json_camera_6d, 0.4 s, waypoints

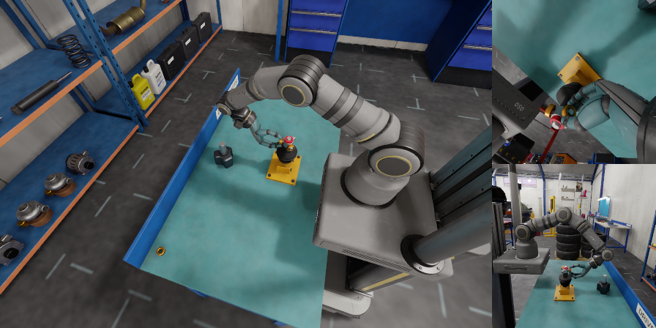R 116 -81 792, 94 26 -22, 3 59 81, 22, tips 12 22 104, 18 57 105, 3 57 105. Base. Camera 747, -4 -59 -81
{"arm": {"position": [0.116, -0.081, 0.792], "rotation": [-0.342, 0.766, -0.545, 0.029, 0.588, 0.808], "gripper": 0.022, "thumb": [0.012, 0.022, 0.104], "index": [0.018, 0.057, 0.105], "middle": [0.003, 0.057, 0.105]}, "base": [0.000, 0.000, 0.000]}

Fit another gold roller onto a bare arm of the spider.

{"arm": {"position": [0.117, -0.082, 0.791], "rotation": [-0.338, 0.767, -0.546, 0.029, 0.588, 0.808], "gripper": 0.030, "thumb": [0.012, 0.017, 0.104], "index": [0.018, 0.061, 0.105], "middle": [0.003, 0.062, 0.105]}, "base": [0.000, 0.000, 0.000]}
